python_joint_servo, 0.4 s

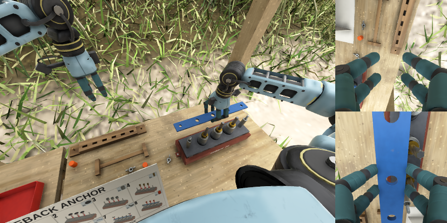R joints 70 88 -74 123 -93 86 35, 380 -360 221, 1 0 -100, -100 0 -1, 35, tips 18 -25 131, 19 27 131, -19 27 131, -19 -25 131. L joints 111 22 -93 77 -72 99 68, 511 79 399, 0 0 -100, 98 21 0, 32, tips 19 24 131, 19 -24 131, -19 -24 131, -19 24 131. Torso joints 780. Base. Camera 126 -31 675, 59 -23 -77, -36 -93 0
right.servo_j([1.221, 1.530, -1.298, 2.142, -1.631, 1.501, 0.611])
right.gripper.move(0.035)
right.move_thumb(0.018, -0.025, 0.131)
right.move_index(0.019, 0.027, 0.131)
right.move_middle(-0.019, 0.027, 0.131)
right.move_ring(-0.019, -0.025, 0.131)
left.servo_j([1.940, 0.387, -1.619, 1.345, -1.258, 1.733, 1.187])
left.gripper.move(0.032)
left.move_thumb(0.019, 0.024, 0.131)
left.move_index(0.019, -0.024, 0.131)
left.move_middle(-0.019, -0.024, 0.131)
left.move_ring(-0.019, 0.024, 0.131)
torso.move(0.780)
base.move(0.000, 0.000, 0.000)

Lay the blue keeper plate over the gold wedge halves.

right.servo_j([1.198, 1.631, -1.300, 2.124, -1.615, 1.466, 0.498])
right.gripper.move(0.020)
right.move_thumb(0.018, 0.001, 0.120)
right.move_index(0.019, -0.012, 0.114)
right.move_middle(-0.019, -0.013, 0.112)
right.move_ring(-0.019, 0.012, 0.112)
left.servo_j([1.939, 0.390, -1.620, 1.348, -1.259, 1.731, 1.186])
left.move_middle(-0.019, -0.023, 0.131)
